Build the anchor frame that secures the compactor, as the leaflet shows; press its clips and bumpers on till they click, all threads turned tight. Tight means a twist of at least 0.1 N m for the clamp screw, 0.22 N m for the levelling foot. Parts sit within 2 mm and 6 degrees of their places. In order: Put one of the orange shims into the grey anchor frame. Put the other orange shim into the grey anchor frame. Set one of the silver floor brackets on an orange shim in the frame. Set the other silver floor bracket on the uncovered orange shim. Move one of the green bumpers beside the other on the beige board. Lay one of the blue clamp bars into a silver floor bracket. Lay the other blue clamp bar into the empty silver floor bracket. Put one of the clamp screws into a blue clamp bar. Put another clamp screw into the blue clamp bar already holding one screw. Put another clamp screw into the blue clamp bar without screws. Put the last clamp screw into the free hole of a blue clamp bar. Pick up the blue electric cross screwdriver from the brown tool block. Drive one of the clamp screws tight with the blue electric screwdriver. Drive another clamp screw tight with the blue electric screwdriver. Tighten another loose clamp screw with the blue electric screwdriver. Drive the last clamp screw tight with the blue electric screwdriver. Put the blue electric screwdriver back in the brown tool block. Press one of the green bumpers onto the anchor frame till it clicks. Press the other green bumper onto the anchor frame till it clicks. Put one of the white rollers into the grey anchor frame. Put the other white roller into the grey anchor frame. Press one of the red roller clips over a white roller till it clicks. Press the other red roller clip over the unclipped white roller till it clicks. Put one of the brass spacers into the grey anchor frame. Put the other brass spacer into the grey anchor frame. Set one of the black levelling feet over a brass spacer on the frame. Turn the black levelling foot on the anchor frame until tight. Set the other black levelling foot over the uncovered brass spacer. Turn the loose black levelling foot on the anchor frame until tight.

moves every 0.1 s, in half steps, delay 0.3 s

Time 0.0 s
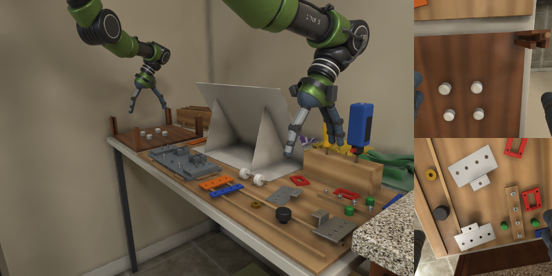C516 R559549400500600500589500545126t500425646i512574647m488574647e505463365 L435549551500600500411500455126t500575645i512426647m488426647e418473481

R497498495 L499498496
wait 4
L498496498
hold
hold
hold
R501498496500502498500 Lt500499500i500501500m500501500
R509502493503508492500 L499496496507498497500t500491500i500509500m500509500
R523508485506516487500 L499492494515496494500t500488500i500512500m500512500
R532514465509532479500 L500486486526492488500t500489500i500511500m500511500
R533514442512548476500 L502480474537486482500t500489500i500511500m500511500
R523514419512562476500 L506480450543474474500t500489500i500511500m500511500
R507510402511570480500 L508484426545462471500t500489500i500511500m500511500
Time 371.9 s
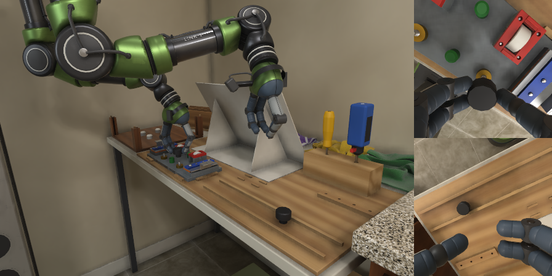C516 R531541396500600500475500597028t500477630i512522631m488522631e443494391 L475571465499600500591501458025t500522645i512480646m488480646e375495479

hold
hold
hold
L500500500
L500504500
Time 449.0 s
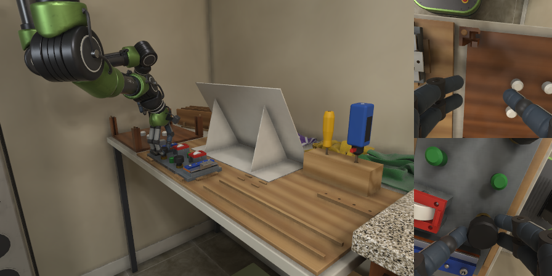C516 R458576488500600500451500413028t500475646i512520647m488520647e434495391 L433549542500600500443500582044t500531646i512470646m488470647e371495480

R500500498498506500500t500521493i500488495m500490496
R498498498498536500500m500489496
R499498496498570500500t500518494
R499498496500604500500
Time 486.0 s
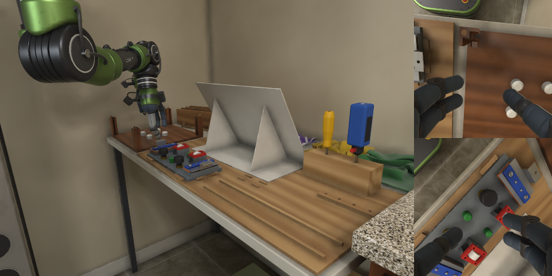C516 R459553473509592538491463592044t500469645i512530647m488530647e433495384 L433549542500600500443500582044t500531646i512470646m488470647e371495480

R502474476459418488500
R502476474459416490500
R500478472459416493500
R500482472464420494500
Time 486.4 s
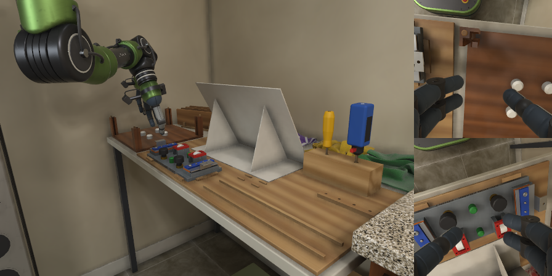C516 R460549469504596527447479582044t500469645i512530647m488530647e433495384 L433549542500600500443500582044t500531646i512470646m488470647e371495480

R500492474472428498500
R501500480480442499500
R500506486488458500500
R499508492494474499500
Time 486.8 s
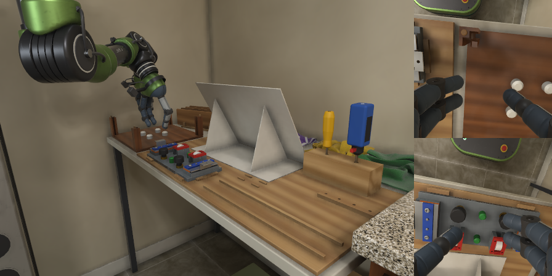C516 R460546465501600507415497553044t500469645i512530647m488530647e433495384 L433549542500600500443500582044t500531646i512470646m488470647e371495480

hold
hold
R498500500
R498498500500500500500
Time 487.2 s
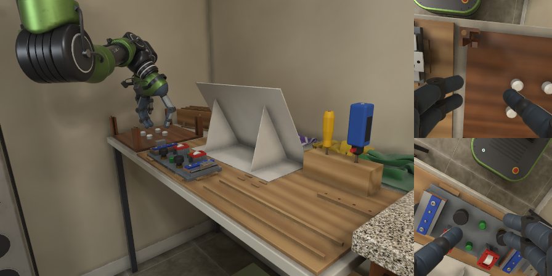C516 R460547463500600500405500532044t500469645i512530647m488530647e433495382 L433549542500600500443500582044t500531646i512470646m488470647e371495480

hold
R498500502 L496498501
R497512520500498500500 L481496519500492500500
R497528544500494500500 L461494542500484500500
R494550578500488500500 L436492571500472500500
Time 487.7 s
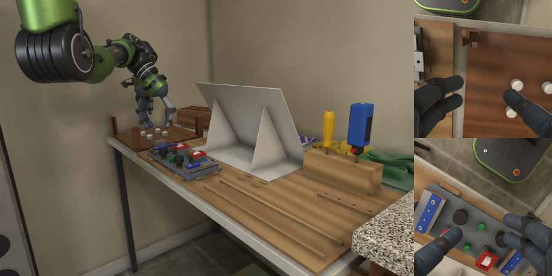C516 R460547463500600500405500531044t500469645i512530647m488530647e433495383 L433549542500600500443500582044t500531646i512470646m488470647e371495480

R494566604500484500500 L421494589500466500500
R492578614500482500500 L426506582500466500500
R493582608500482500500 L444518562500474500500
R494576578502486500500 L466520533502484500500
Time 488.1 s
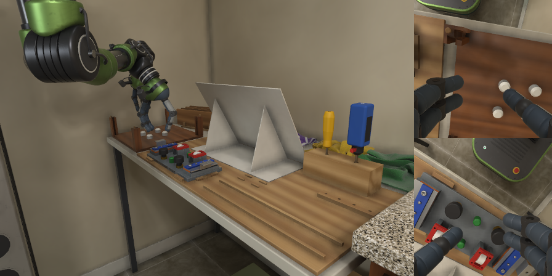C516 R460553472500600500404500526044t500469645i512530647m488530647e434495392 L425548551501600500434501575044t500531646i512470646m488470647e372495481

R495564544502490500500 L484512514
R498542516
hold
hold
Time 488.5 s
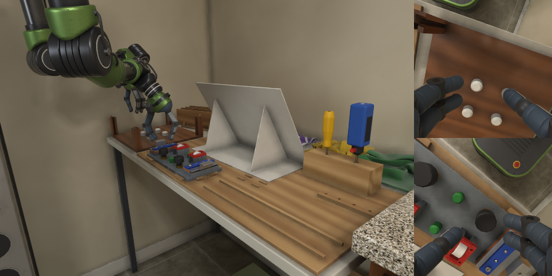C516 R459566487500600499402500518044t500469645i512530647m488530647e435493406 L418551559501600499425501567044t500531646i512470646m488470647e373495482

hold
hold
hold
hold
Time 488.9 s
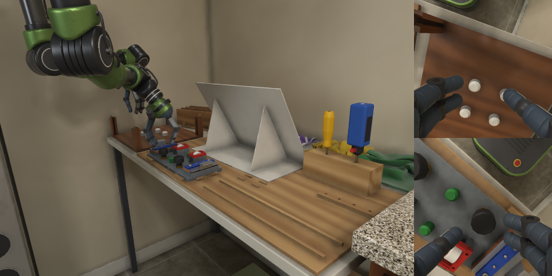C516 R459569488500600500402500517044t500469645i512530647m488530647e435493407 L418551559501600500425500566044t500531646i512470646m488470647e373495482

L501498496
L501496494
R500498498
L501498496
hold
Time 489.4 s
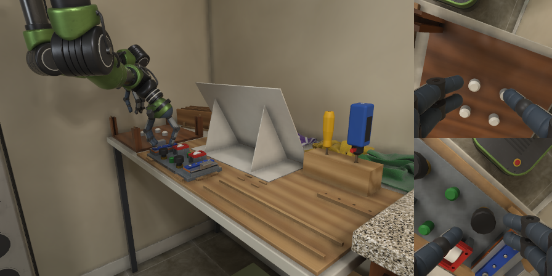C516 R459569488500600500402500517044t500469645i512530647m488530647e435493407 L418551559501600500425500566044t500531646i512470646m488470647e373495482

hold
hold
R498518498
R498538498
R498546498
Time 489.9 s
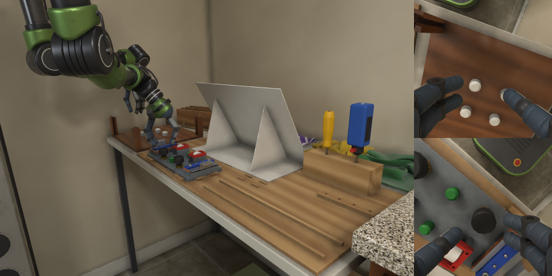C516 R459568488500600500402500517044t500469645i512530647m488530647e435493407 L418551559501600500425500566044t500531646i512470646m488470647e373495482

R498542498
R500526498
hold
hold
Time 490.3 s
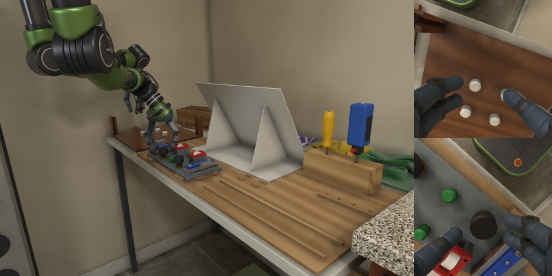C516 R459574488500600500402500517044t500469645i512530647m488530647e435493409 L418551559501600500425500566044t500531646i512470646m488470647e373495482

hold
hold
Rt500505500i500495500m500494500
hold
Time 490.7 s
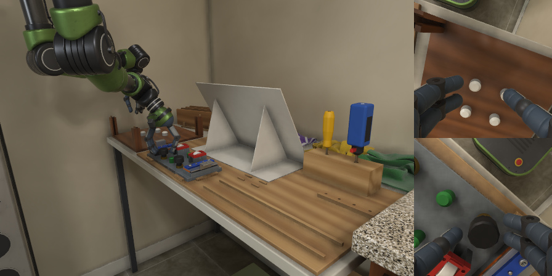C516 R459576488500600500402500517044t500469645i512530647m488530647e435493409 L418551559501600500425500566044t500531646i512470646m488470647e373495482

Rt500505500i500495500m500494500
R498498498t500505500i500495500m500494500
Rt500505500i500495500m500494500
Rt500505500i500495500m500494500
Rt500499500i500495500m500499499
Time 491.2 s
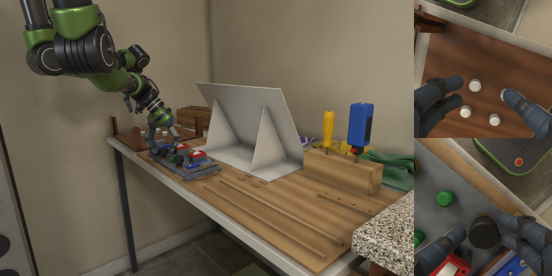C516 R459576488500600500402500517034t500474645i512525647m488524647e435493409 L418551559501600500425500566044t500531646i512470646m488470647e373495482

Rt500499500i500495500
Rt500509497i500495498m500492497
Rt500517494i500490496m500486496
Rt500517494i500490496
hold
R500498498500506500500
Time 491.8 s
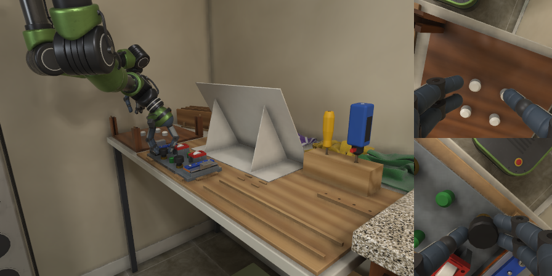C516 R459576488500600500402500517025t500477645i512520646m488520646e435493409 L418551559501600500425500566044t500531646i512470646m488470647e373495482

R500498498500516500500
R500498498500526500500
R498498498500532500500t500516494i500489496m500486495
R498498498500536498500t500518494i500487496m500484495
R500498498500538498500t500520492i500486495m500482494
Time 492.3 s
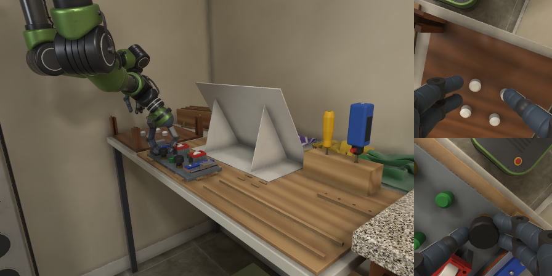C516 R459576488500600500403500523025t500478645i512520646m488520647e435492410 L418551559501600500425500566044t500531646i512470646m488470647e373495482

R500498498500534498500t500521492
R500498498500528500500
R498498498500498500500i500486495m500481493
hold
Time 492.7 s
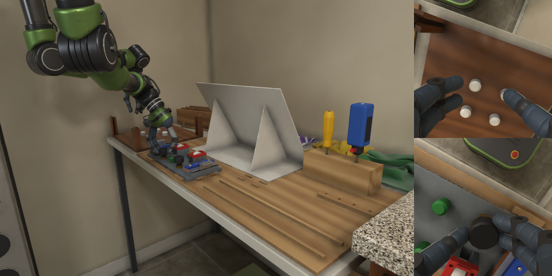C516 R459576488500600500409500541024t500478645i512519646m488520647e436492414 L418551559501600500425500566044t500531646i512470646m488470647e373495482

hold
hold
hold
R500498498500516500500
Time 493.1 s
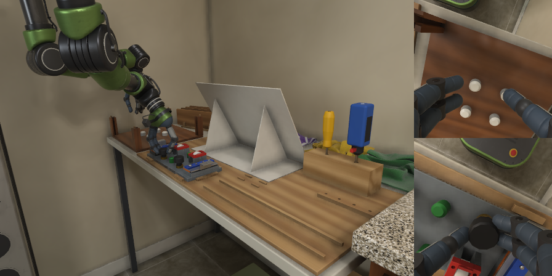C516 R459576488500600500408500540024t500478645i512519646m488520647e436492413 L418551559501600500425500566044t500531646i512470646m488470647e373495482

R500498498500534500500
R500498498500548500500
R498498498500552500500
R498498498500540500500
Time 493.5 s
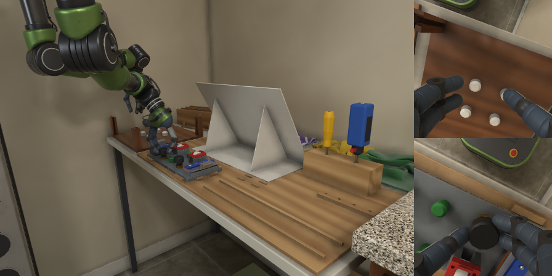C516 R459576488500600500411500545024t500478645i512519646m488520647e436491414 L418551559501600500425500566044t500531646i512470646m488470647e373495482

hold
hold
hold
hold
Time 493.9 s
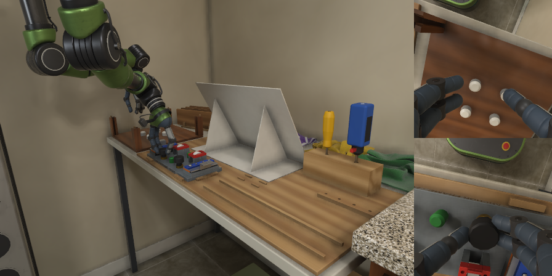C516 R459576488500600500422500563024t500478645i512518646m488520647e437490418 L418551559501600500425500566044t500531646i512470646m488470647e373495482

Rt500516494i500490496m500485495
Rt500505499i500497499m500495499
Rt500499500i500501500m500501500
Rt500498500i500502500m500502500
Rt500497500i500503500m500503500
